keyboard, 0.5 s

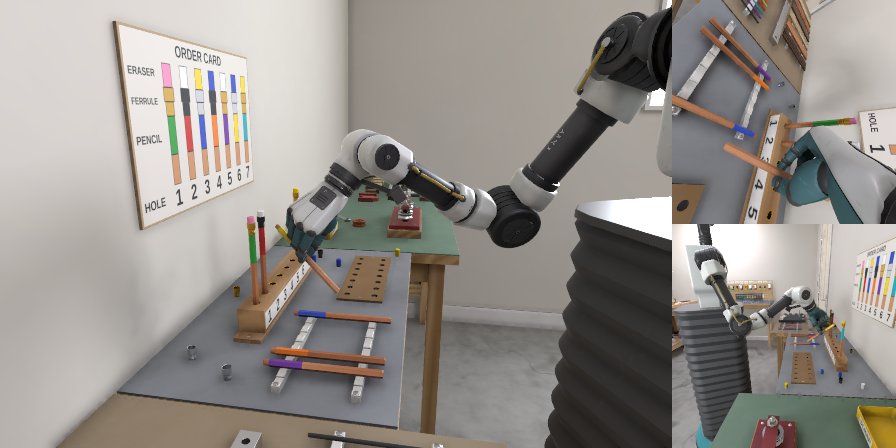R -59 267 776, -31 88 35, -58 12 -80, 0, tips 16 36 124, 16 58 126, 7 44 67, -10 42 59, -21 41 53. Base. Camera 1254, 0 26 97, 100 1 0

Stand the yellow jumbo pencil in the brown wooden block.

> a14 r24 w42 i12 e10 j12
